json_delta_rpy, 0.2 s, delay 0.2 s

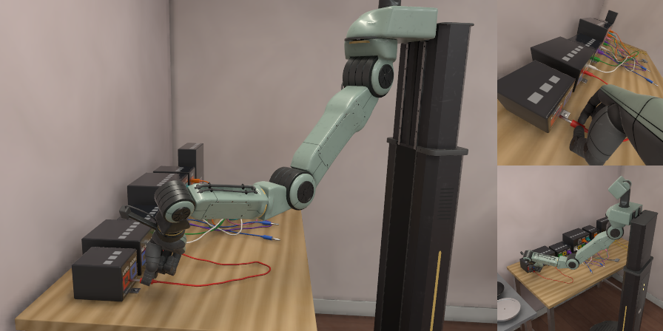R 702 197 35, 32 10 -94, -22 -96 -18, 0, tips 24 42 129, 25 67 131, 8 55 75, -13 52 67. Base. Camera 646 1164 525, -18 -96 -20, -98 18 1

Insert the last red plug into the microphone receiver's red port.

{"arm": {"position": {"x": 2.3, "y": 0.5, "z": -0.1}, "rotation": {"roll": 0.0, "pitch": 0.0, "yaw": 0.5}}}
